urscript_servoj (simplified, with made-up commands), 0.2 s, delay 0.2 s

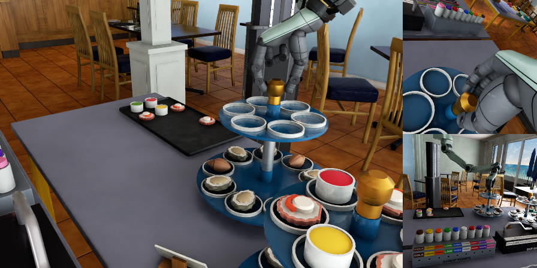R joints 11 53 52 -39 -109 90, 724 -255 297, 1 -1 -100, -39 -92 0, 35, tips 18 27 149, 31 81 150, 7 81 150, -13 52 67. Torso joints 789. Base. Camera 1436 -491 517, -90 9 -43, 10 100 1
servoj([0.1954, 0.9279, 0.9149, -0.6799, -1.9070, 1.5727])
rq_move(178)
set_thumb([0.018, 0.027, 0.149])
set_index([0.031, 0.081, 0.150])
set_middle([0.007, 0.081, 0.150])
set_ring([-0.013, 0.052, 0.067])
set_torso([0.789])
set_base([0.000, 0.000, 0.0000])

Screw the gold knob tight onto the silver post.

servoj([0.2067, 0.7889, 1.1946, -0.6567, -1.8013, 1.1961])
rq_move(155)
set_thumb([0.019, 0.023, 0.148])
set_index([0.031, 0.088, 0.150])
set_middle([0.007, 0.089, 0.149])
set_ring([-0.013, 0.050, 0.071])
